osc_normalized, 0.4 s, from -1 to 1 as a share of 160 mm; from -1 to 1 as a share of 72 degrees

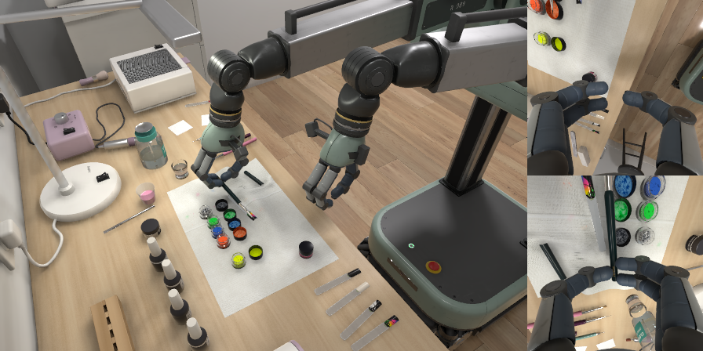R 801 -148 39, 23 3 -97, 97 9 23, 3, tips 0 -11 130, 12 9 131, -12 9 131. L 660 43 76, 26 6 -96, -94 -22 -27, 17, tips 0 18 130, 12 -16 131, -12 -17 131. Camera 969 418 602, -31 -65 -69, -88 48 -6

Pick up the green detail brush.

[-0.136, -0.191, 0.185, -0.004, -0.002, 0.162, 1.00, 0.000, 0.000, 0.000, 0.000, 0.000, 0.000, 0.000, 0.000, 0.000, 0.000, 0.000, 0.000, 0.000, 0.000, 0.000, 0.73, 0.000, 0.000, 0.000, 0.000, 0.000, 0.000, 0.000, 0.000, 0.000]
